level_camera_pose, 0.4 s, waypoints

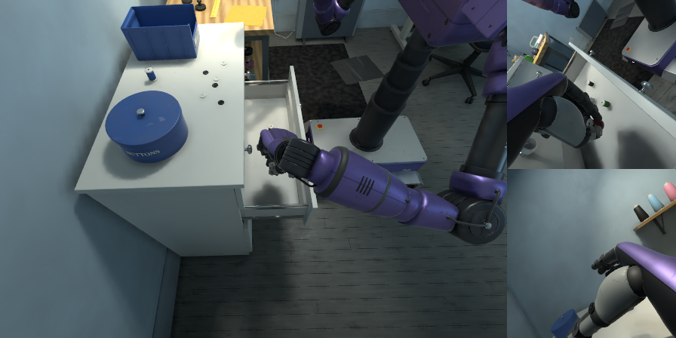R 30 278 964, -38 13 -92, -87 -37 31, 168, tips 26 -18 216, 37 182 218, 7 183 219, -22 184 213, -49 181 180. L 52 785 486, -30 95 4, -11 1 -99, 6, tips 27 -62 218, 42 -94 219, 11 -95 219, -17 -75 98, -39 -73 89. Camera 927, -3 86 52, 100 3 0
R508569491462513408413463531168t500500500i500500500m500500500r500500500l500500500 L513696372470595504489501401006t500500500i500500500m500500500r500500500l500500500

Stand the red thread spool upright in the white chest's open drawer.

R507569491462512408413463532168 L513717372469595503489500401000t499491498i499502499m500506497r500500499l501501501
